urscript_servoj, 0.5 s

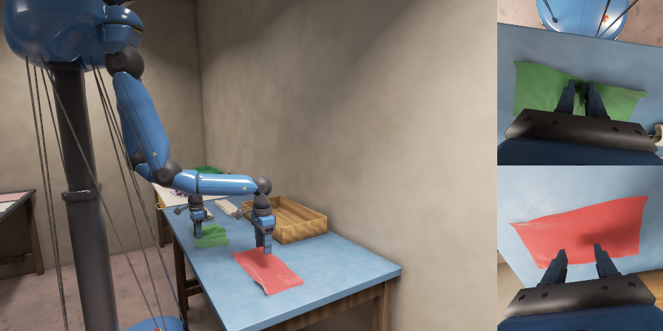R joints 18 10 75 0 -85 -20, 472 -345 82, 0 0 -100, -4 100 0, 51. L joints -40 -6 81 0 -75 40, 309 26 15, 0 0 -100, 0 100 0, 23. Torso joints 837. Base. Camera 92 -1197 541, 36 92 -17, 93 -37 -4
servoj([0.3182, 0.1724, 1.3121, 0.0013, -1.4808, -0.3563]) # right
rq_move(118) # right
servoj([-0.6929, -0.1020, 1.4118, 0.0002, -1.3113, 0.6936]) # left
rq_move(193) # left
set_torso([0.837])
set_base([0.000, 0.000, 0.0000])

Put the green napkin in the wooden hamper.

servoj([-0.6927, -0.1089, 1.4350, 0.0003, -1.3278, 0.6933]) # left
rq_move(179) # left
set_base([0.000, 0.000, 0.0002])
